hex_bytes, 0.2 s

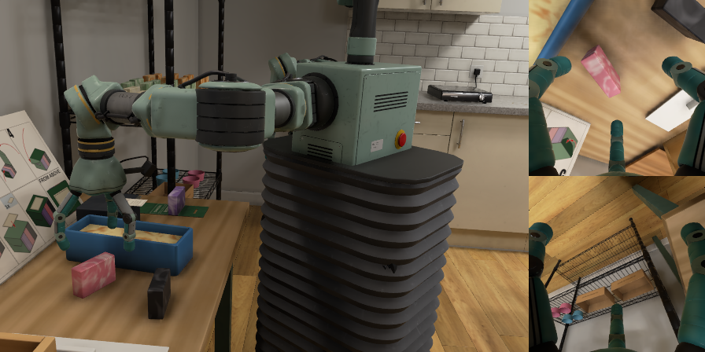R 32 337 1404, -10 99 1, -90 -9 -43, 142, tips 0 -82 147, 71 41 147, -71 41 147. L -276 364 791, 1 100 0, 88 -1 -47, 110, tips 0 63 147, 54 -32 147, -55 -31 146. Base. Camera 1258, 1 29 96, 100 -4 0

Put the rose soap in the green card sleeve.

8008008008008008000008008008008008008008008008007F28049317FA80181B3AD800800800800800800800800800800800800
